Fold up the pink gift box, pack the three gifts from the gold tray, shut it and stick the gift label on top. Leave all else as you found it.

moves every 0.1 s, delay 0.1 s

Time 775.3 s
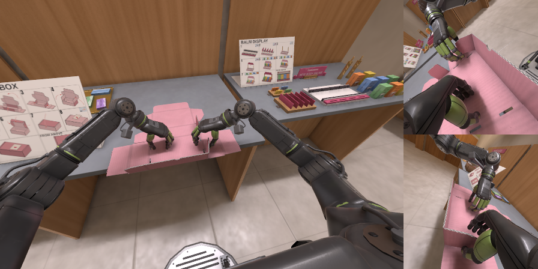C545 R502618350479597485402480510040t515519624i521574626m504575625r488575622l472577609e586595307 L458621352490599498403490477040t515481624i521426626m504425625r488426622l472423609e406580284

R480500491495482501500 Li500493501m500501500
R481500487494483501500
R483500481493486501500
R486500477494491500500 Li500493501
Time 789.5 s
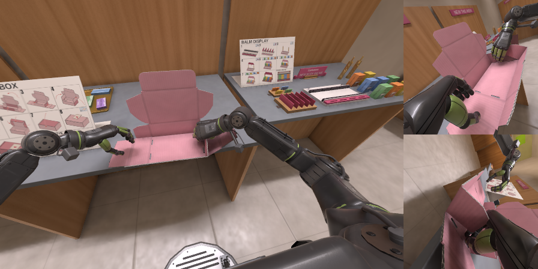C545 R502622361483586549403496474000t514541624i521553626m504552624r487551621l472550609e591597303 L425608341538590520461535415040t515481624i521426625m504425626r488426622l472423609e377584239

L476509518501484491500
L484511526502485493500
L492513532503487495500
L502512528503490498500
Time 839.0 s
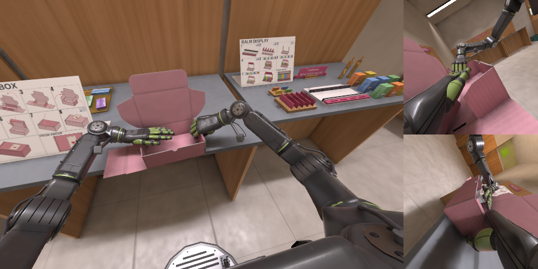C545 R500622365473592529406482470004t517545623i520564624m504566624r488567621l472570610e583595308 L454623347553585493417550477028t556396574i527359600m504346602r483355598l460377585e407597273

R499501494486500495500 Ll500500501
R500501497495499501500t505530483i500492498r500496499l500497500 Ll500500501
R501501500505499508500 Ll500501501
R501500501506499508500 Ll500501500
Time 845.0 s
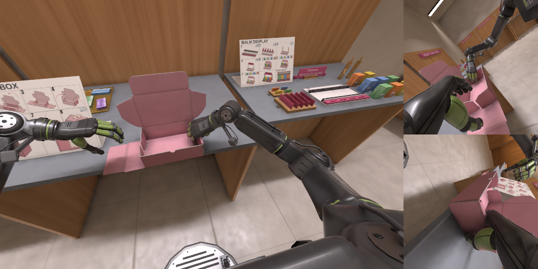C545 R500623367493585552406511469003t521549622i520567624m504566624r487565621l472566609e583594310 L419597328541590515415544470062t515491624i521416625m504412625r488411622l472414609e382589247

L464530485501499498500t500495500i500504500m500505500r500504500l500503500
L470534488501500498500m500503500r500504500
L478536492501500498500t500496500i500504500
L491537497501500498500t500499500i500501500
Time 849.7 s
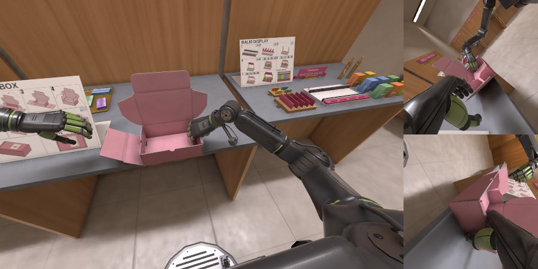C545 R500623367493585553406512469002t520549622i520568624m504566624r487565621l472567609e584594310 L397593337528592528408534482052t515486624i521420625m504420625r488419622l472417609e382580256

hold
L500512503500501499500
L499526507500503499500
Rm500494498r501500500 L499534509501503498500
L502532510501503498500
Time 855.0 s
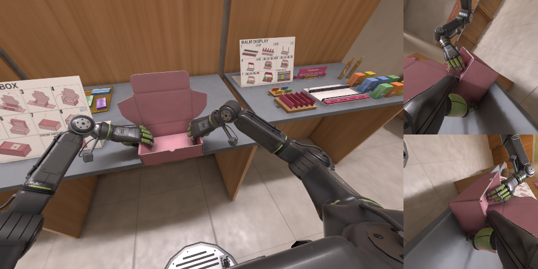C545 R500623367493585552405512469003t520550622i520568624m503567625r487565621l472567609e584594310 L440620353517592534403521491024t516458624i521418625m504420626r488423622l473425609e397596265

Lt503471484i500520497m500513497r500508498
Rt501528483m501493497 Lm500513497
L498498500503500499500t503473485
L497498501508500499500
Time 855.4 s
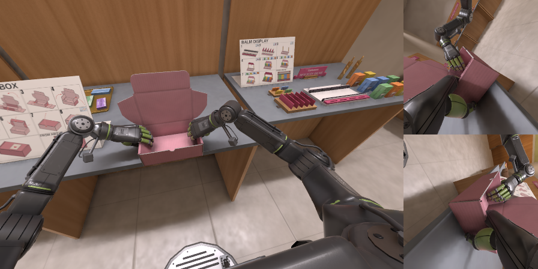C545 R500623367493585552405511470003t520550622i520568624m503567624r487565621l472567609e584594309 L439620353517592535403521492021t516456623i521419625m504421625r488424622l473425609e397596264

L497498501506500499500
L498497500496499500500
L499497498488498501500
L500498497485497502500
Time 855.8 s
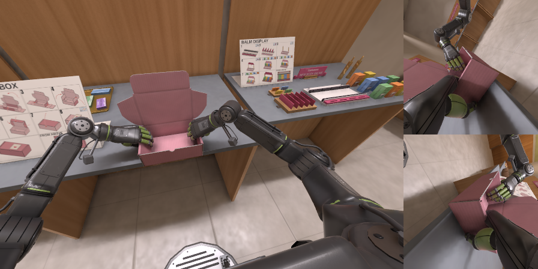C545 R500623367494585552405512470003t520550622i520568624m503567624r487565621l472567609e584594310 L440620352516594530402520490021t516456623i521419625m504422625r487424621l473425609e397595266

L499499498491499501500
L497499500504500498500
L496499501510500497500
hold
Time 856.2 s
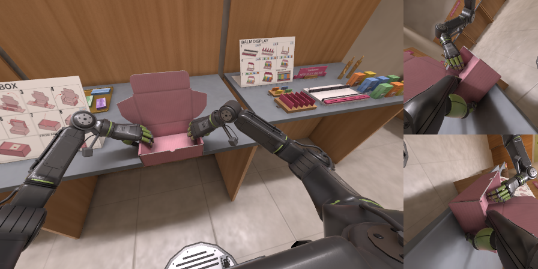C545 R500623367493585552406511469003t520550622i520568624m503567624r487565621l472567609e584594309 L439620352517594529403520489019t516456623i521420625m504423625r487425621l473425609e397595266

hold
Lt502474486
hold
L497498501505500499500
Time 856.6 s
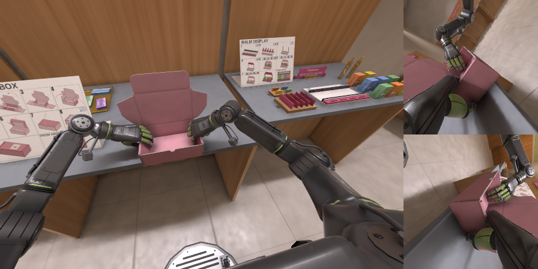C545 R500623367493585552405511469003t520550622i520568624m503567624r487565621l472567609e584594309 L439620352517594531403521490019t516456623i521421625m504423625r487425621l473425609e397595266

L497498502512501499500
L497498502509500500500
L498497500498499501500
L499496498490498502500t499474486r500504499
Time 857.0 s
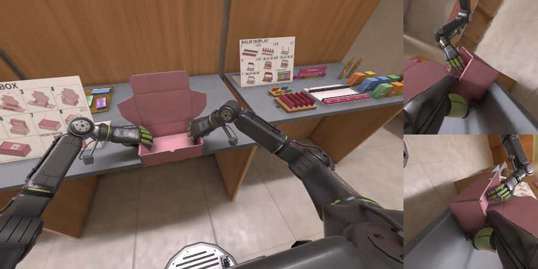C545 R500623367494585552405512470003t520550622i520568624m503567624r487565621l472567609e584594310 L439620353516593533402520491018t517456623i521421625m504424625r487426621l473425609e397596265

L499498497486498502500
hold
L498499500504500498500r501506499
L497499501510501497500
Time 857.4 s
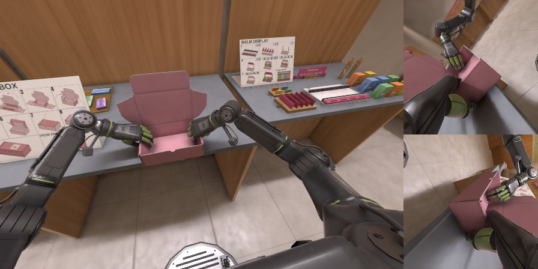C545 R500623367493585552406511469003t520550622i520568624m503567624r487565621l472567609e584594309 L439620352516594528403520489016t516455623i521422625m503424624r487426621l473425609e398594267

Lt500475487i499516497m501510498l500502500
hold
L498497500
L498497500502499499500l499499500
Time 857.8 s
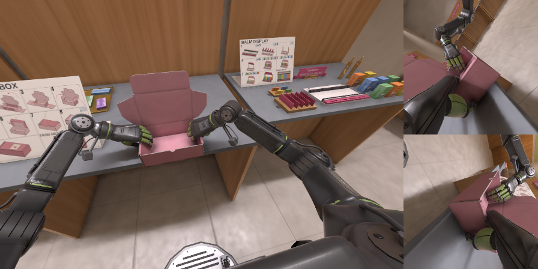C545 R500623367493585552405512469003t520550622i520568624m503567624r487565621l472567609e584594309 L439620352517594530403520490016t517455623i521423625m504425625r488426621l473426609e398595266

hold
hold
L498498502509501499500
L497498502513501499500
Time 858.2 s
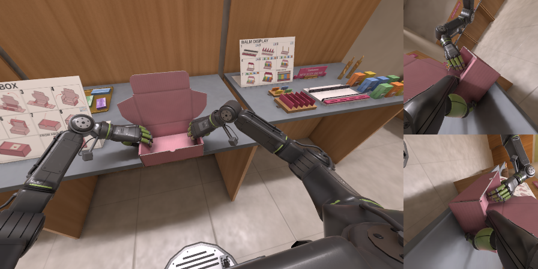C545 R500623367494585552405512470003t520550622i520568624m503567624r487565621l472567609e584594309 L439621353517592536403521491016t518455623i521423625m504425625r488427621l472425609e397596265

L498497500505500500500
L499496499494499501500e498491507
L499497499488498501500t497475486r500505499
L499498498487498501500
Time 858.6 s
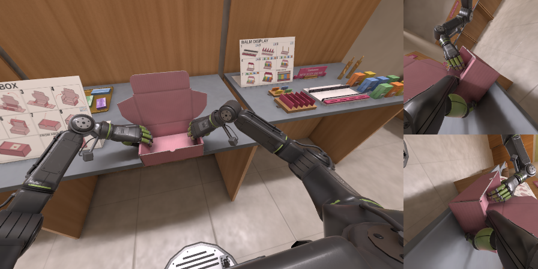C545 R500623367494585552405512469003t520550622i520568624m503567624r487565621l472567609e584594310 L439620352515595528402518488015t516455623i520423625m504425625r488427621l472425609e397593267

L499499499498500499500t499475487l500501500
L498499500509501497500
L498499500509501497500
L498498500
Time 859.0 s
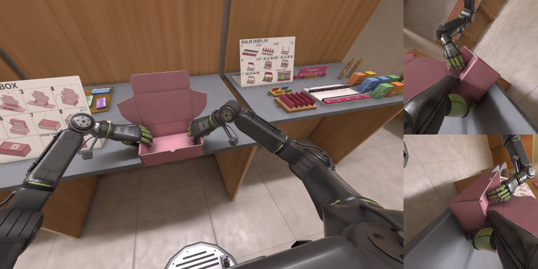C545 R500623367493585552406512469003t520550622i520568624m503567624r487565621l472567609e584594309 L439620352517594530403521489014t516454623i520424625m504426624r488427621l472426609e397595266

hold
hold
L499497499496500501500
L500496498491499502500
L501496498489499502500
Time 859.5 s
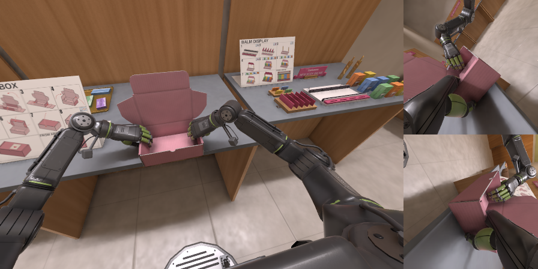C545 R500623367493585552406512469003t520550622i520568624m503567624r487565621l472567609e584594309 L439620351514597521402517487013t516454623i520424625m504426624r487427621l472426609e398593268

L502497498488499501500t499475487i501515497m501510498r500506499l500502500
L501497498491500500500
L501497498494500499500
L501498498499500499500
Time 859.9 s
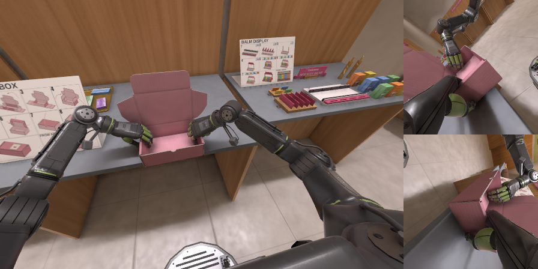C545 R500623367493585552406511469003t520550622i520568624m503567624r487566621l472567609e584594309 L440619351514598511402515484010t515453623i521427625m504428624r487429621l472428609e400590272

L500499499502500499500
L500499500504500499500
L500498500505501499500
hold
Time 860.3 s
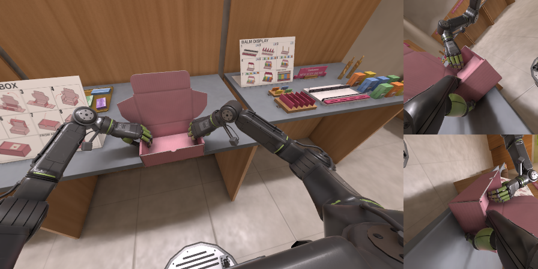C545 R500623367493585552406511469003t520550622i520568624m503567624r487566621l472567609e584594309 L440619351515598516403517486010t515453623i521427624m505428624r487430621l472428609e399591271

L500498500501500499500
Lt500475487i500513497m500508498r501505499l500501500
hold
L500498500502500499500
L500498500505501498500
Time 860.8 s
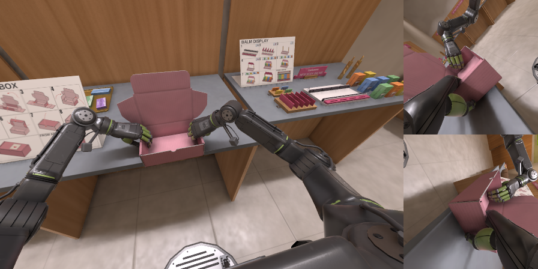C545 R500623367493585552406511469003t520550622i520568624m503567624r487566621l472567609e584594309 L439619351515598516403517485009t515453623i521428624m504429624r488430621l472428609e399591270

L499498501509501498500
L499498501511501497500
L499497501511502497500
L499496500504501498500
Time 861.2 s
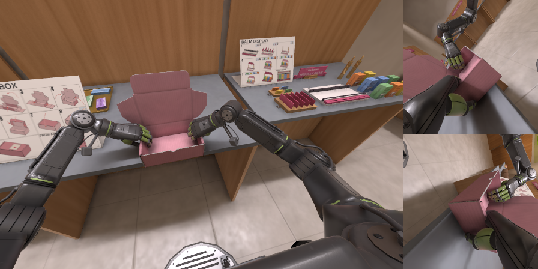C545 R500623367493585552406511469003t520550622i520568624m503567624r487566621l472567609e584594309 L439620352517595526403520488009t518453623i521428624m505430624r488431621l472429609e398594267

L500495499497500499500t497473486r500504499
L500496499492500500500
L501497498490500501500
L501497498492500500500
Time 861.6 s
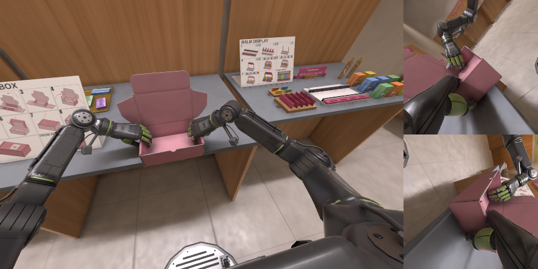C545 R500623367493585552406511469003t520550622i520568624m503567624r487566621l472567609e584594309 L439619351515598517403517486008t516452623i521429624m504430624r488431621l472429609e399591271

L501498498496500498500t498478488i500510498m500506499l500501500
L501499499504501497500t498483492i500507499m500504500
Rt502528484i501486497m501493499r500496499 L500499500511501496500t499480489i500509498m500505499
L499498501509501497500t500476487i500510498r500504499
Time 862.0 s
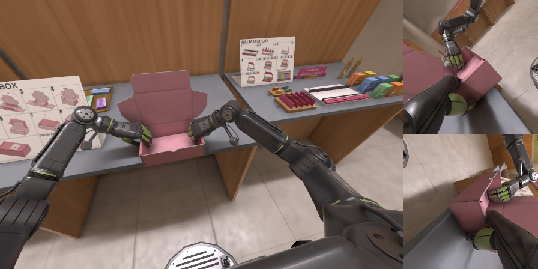C545 R500623367493585552406511469003t520550622i520568624m503567624r487566621l472567609e584594309 L439619351515597516403518486007t515453623i521430624m504431624r488432621l472429609e399592269

Lt499473485i500511498m500505498
hold
L500496500503500498500
hold
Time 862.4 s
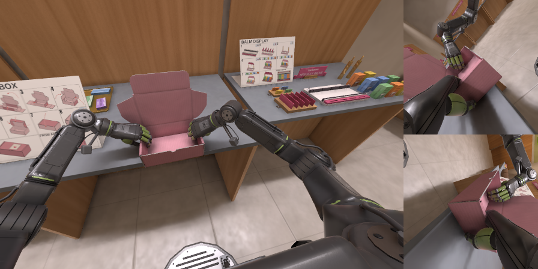C545 R500623367493585552406511469003t520550622i520569624m504567625r487566622l472567609e584594309 L439620351516597519403519486006t516453623i520431624m504432624r488433621l472429609e398592269

hold
L499498501510501500500
L499499503516501503500
L499500503519501504500
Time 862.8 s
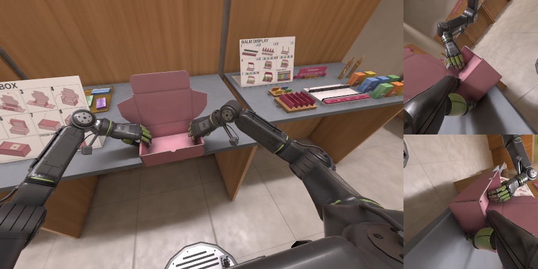C545 R500623367493585552406511469003t520550623i520568624m504567625r487565622l472567609e584594309 L439620352514596526402518487006t516453623i520431624m504432624r488432621l472429609e397594266

L498500503519500504500
Rt501528482r500498499 L498501503518500504500
L498503503517500504500e493507483
L498506504515500504500
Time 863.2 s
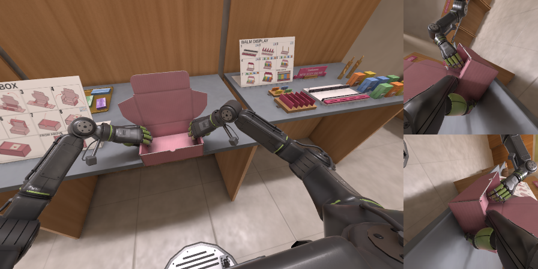C545 R500623367494585553405512470003t520550623i520568624m504567625r487565621l472567609e584594310 L439620354506589545401513489006t518452623i521431624m504432624r488432621l472429609e395597261

L497510503512501503500t495474486
L497514503508501502500
L497518502t500471483m500506498r500502500
L497520502
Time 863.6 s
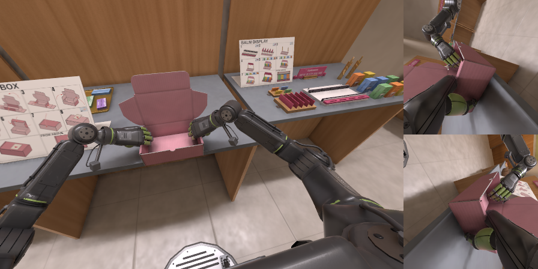C545 R500623368494585553405512470003t520550622i520568624m504567625r487565621l472567609e583594310 L439620355502585553401510489006t520452623i521431624m504431624r488432621l472429609e394598260

L497521502
L497522502
L497521502
L497516502504502501500
L498510502503502501500
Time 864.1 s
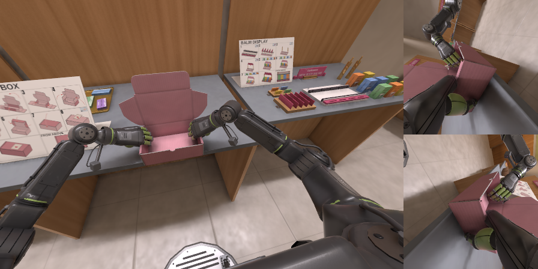C545 R500623368494585553405512470003t520550622i520568624m504567625r486565621l472567609e583594311 L439620355503585552401510488006t520452623i521431624m504431624r488432621l472429609e394598260

R502507500 L498504502502502500500
R503504500 L499500502502502500500
R503503500 L499499501
L499499500503501499500
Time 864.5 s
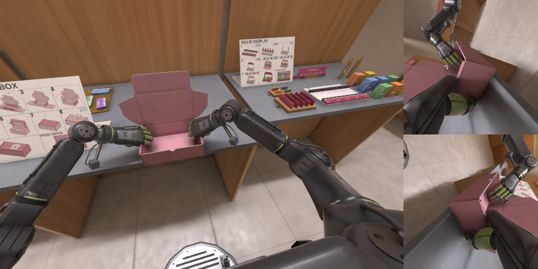C545 R501623367494585552406512470003t521550622i521568624m504567625r487565621l472567609e584594309 L439620354502586551401509489005t520451623i521430624m504431624r487432621l472429609e394597260

hold
hold
R503506499 L500498498494500499500
R503508499 L500497497486499499500
R503508499 L501497497483499499500t501471484i500512497m501507498r500504499l500501500
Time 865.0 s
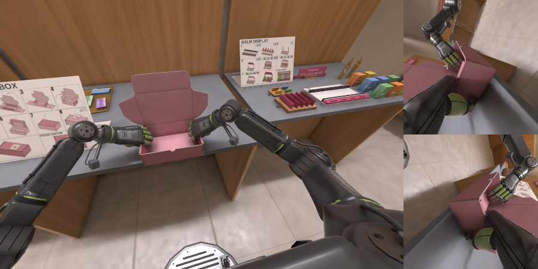C545 R501623367494585553405512470003t521550622i521568624m504567625r487565621l472567609e584594309 L439620354502591542401508487004t518450622i521431624m504432624r487432621l472429609e395595263

L502498496482499500500
R502508499t500528483m501493497r501497499 L502498496482498500500
L502498496483499500500
L501498497487500496500
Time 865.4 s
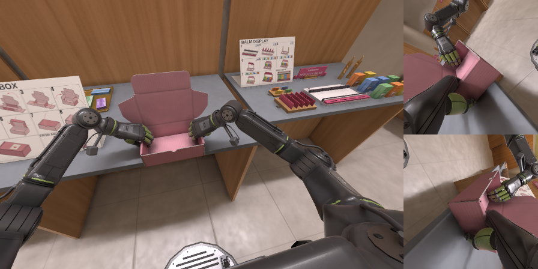C545 R501623367493585553406512469003t521550622i521568624m504567625r487565621l472567609e584594309 L439620352501598520401504484003t518449623i521430624m504431624r487432621l473430609e398589271

L500499498491500493500
L499499498496500492500t503473484i500514496
L499498498500500493500
L499499499503500495500
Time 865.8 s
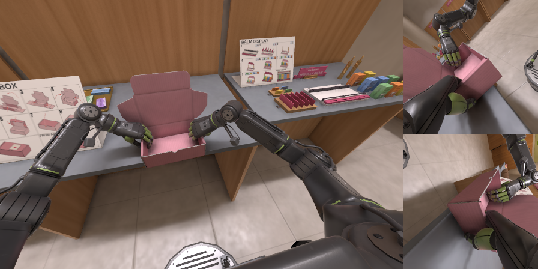C545 R501623367493585552406511469003t521550622i521568624m504567624r487566621l472567609e584594309 L440620350510599509402511484003t518449623i521430625m504431624r487433621l473430609e400590272

L499498500505501496500
L499497500504501497500
L499496500503500498500
hold
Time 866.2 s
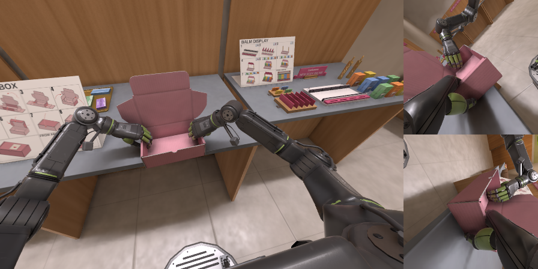C545 R501623367493585552406511469003t521550622i521568624m504567624r487566621l472567609e584594309 L439620350512598513402514485003t519450623i521431624m505432624r487433621l473430609e399591271

hold
L499498501509501498500
L498498503517501500500
L498498503520501502500t502472484i499513497r500501500
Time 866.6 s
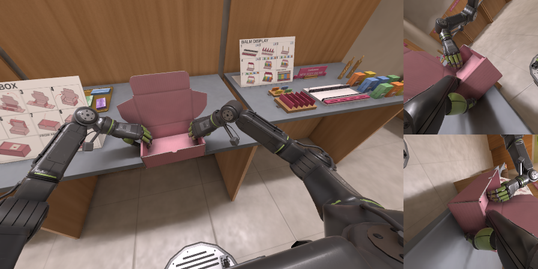C545 R501623367493585552406511469003t521550622i521568624m504567624r487566621l472567609e584594309 L439620351512597520402515486003t521450623i521431624m505432624r487433621l473430609e398593268

L498500503521501503500
L498502503521500503500
L498505503521500503500t494472484i501512497m499506498
L498510504517501503500
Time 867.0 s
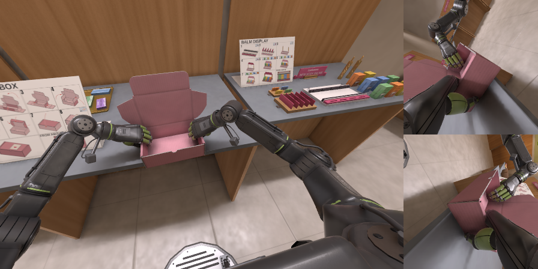C545 R501623367493585553406511469003t521550622i521568624m504567624r487566621l472567609e584594310 L439619354505588547401511489002t530450622i520431624m505433624r487433621l473430609e395597261

L498514503513501503500t488472484
L498518503t491472484i500511497
L497521503
L497523503
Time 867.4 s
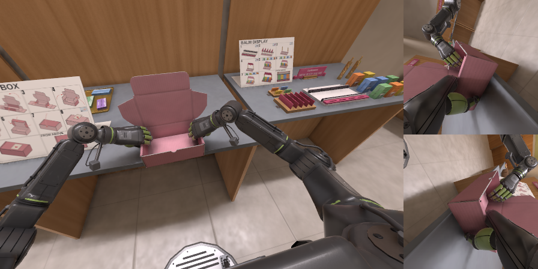C545 R500623368493585553406512469003t521550622i521568624m504567624r487565621l472567609e583594311 L438619355502585553401509488002t530449622i520431624m504432624r487433621l473430609e394598261

L497525503
hold
L497524503
L498519503
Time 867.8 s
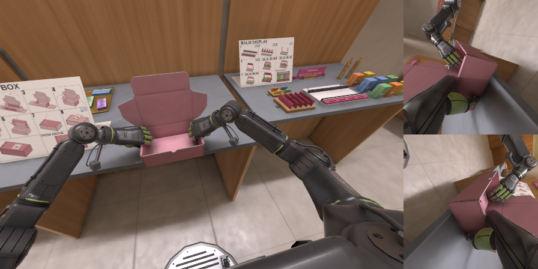C545 R500623368493585553406512469003t521550622i521568624m504567624r487565621l472567609e583594311 L438620356501585552401509488002t529449622i520431624m504432624r487432621l473430609e394598261

L498513503504503500500
R501506502 L498507503502503499500
R501504502 L499502502501502498500
R501503502 L499502502
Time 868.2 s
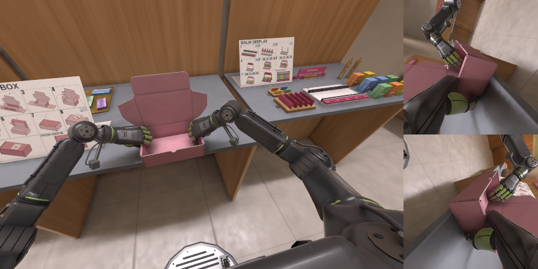C545 R501623367494585552406512469003t521550622i521568624m504567624r487565621l472567609e584594310 L438619355501587550401508488002t528449622i520431624m503432625r487432621l473430609e395597261

hold
hold
hold
B501497500
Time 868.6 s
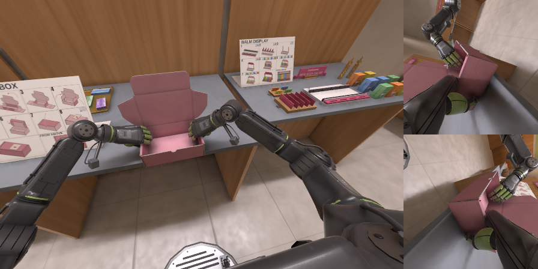C545 R501623367494585552406512469003t521550622i521568624m504567624r487565621l472567609e584594309 L439619355501586550401508488002t528449622i520431624m503432625r487432621l473430609e395597260

B504488500
B508475500
Ri500485496m500493498l500499500 B512463500
B515452499
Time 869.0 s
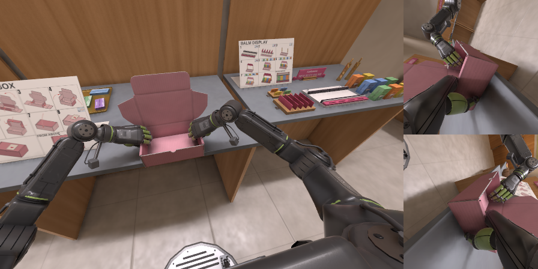C545 R502623367494585552406513469003t521550622i521569625m504567624r487565621l472567609e589594312 L439619355502586551401509488002t528449622i520431624m503432625r487432622l473430609e399597263

B517445499
B518441499
B518442500
B518444500
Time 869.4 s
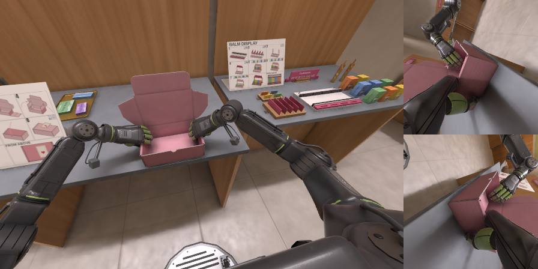C545 R501623367494585552406512469003t521550622i521568625m504567624r487565621l472566609e584594309 L438619355501586550401508488002t528449622i520431624m503432625r487432622l473430609e394597260

B516449500
B513457499
B510468499
B507480499
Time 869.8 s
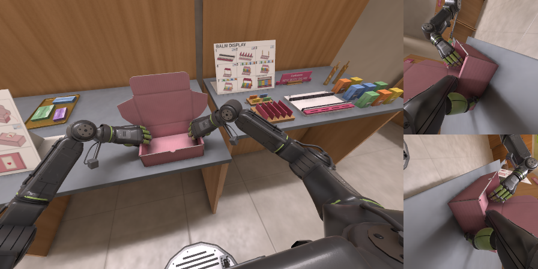C545 R500623366493585552406512469003t521550622i521568625m504567625r487565621l472566609e584594310 L438619354501586550401508489002t528449622i520431624m503432625r487432622l473430609e395597260

B503492500
hold
hold
hold
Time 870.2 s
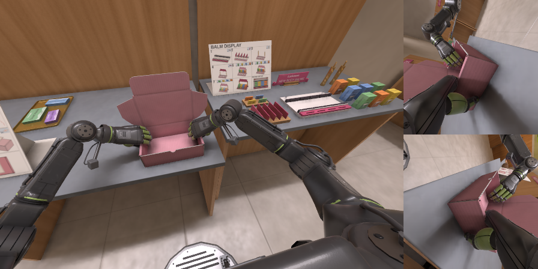C545 R500623366494585552406512469003t521550622i521568625m504567625r487565621l472566609e584594309 L438619354502586550401509488002t528449622i520431624m503432625r487432622l473430609e394597260

hold
R501499500500500500500 L501499500500500500500
hold
Lt495473484r501503499
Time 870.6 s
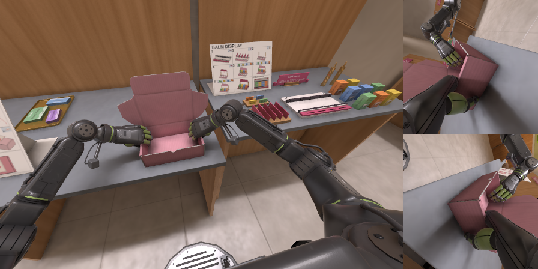C545 R501622367494585552406512469003t521550622i521568625m504567625r487565621l472566609e584593309 L438619355500587549401507487002t527449622i520431624m503431625r487432622l473430609e395597261

hold
hold
R500508499 Lt496476487i500510498m501506498
R500514499 Lt498490496i500504499m500503499r500501500
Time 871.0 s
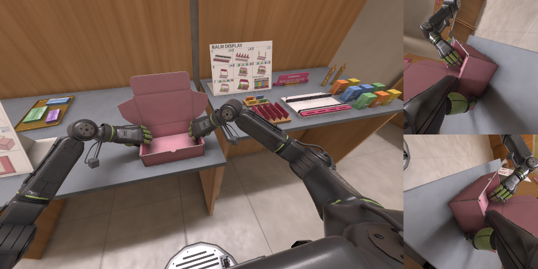C545 R501623367493585552406512469003t521550622i521568624m504567624r487565621l472566609e584594309 L438619354500587549401507488002t528449622i520431624m503431625r488432621l473430609e395597260

R501515499 L499497499t500501500i500499500m500499500r500499500l500499500
Rt499527484i500487497m500493498l500501500 L497496499t499503500i500497500m500497500r500497500l500497500
L497496500t499504500i500495500m500495500r500495500l500495500
L497496500t493527501i500485501m500485500r500488500l500487500
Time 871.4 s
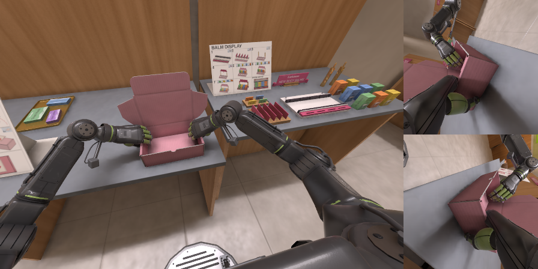C545 R500623367493585552406511469003t520549622i521568624m504567624r487565621l472567609e584594310 L438618355501587550401508488009t528452623i520427624m503428625r487429622l473427609e394597261

L498496500t491528502i501478501m500484500r500487500l500487500
L499494500t490528501i501479500m501492500r500493500l500493500
L500482501t493515500m501502500r500499500l500500499
L500468501i500503500m501506500r500502500l500502500
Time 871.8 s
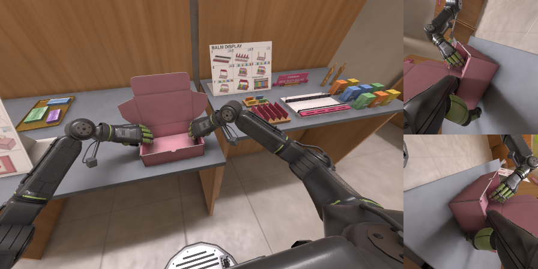C545 R500623367493585552406511469003t520549623i521568624m504566624r487565621l472567609e584594310 L438614355501586550401508488058t518483624i521403625m504416625r487418622l473417609e394595262

L500460501t498503500i500510500
L499459500498498498500i500513500m500502500
L495467497495494495500t499501500i500511500
L492479495492491493500i500508500
